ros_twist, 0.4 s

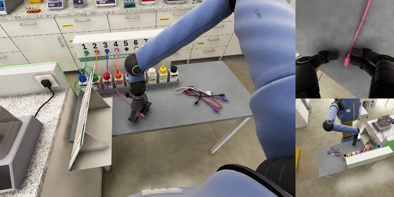R 585 -92 802, 0 0 -100, 65 -76 0, 30, tips 0 -27 158, 15 25 160, -15 26 160. Base. Camera 131 -24 1507, 62 -16 -77, -25 -97 0

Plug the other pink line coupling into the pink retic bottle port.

twist: {linear: {x: 0.007, y: -0.026, z: 0.004}, angular: {x: 0.00, y: 0.00, z: 0.00}}
gripper: {position: 0.030}
thumb: {thumb_x: 0.000, thumb_y: 0.000, thumb_z: 0.000}
index: {index_x: 0.000, index_y: 0.000, index_z: 0.000}
middle: {middle_x: 0.000, middle_y: 0.000, middle_z: 0.000}
cmd_vel: {linear: {x: 0.000, y: 0.000}, angular: {z: 0.000}}
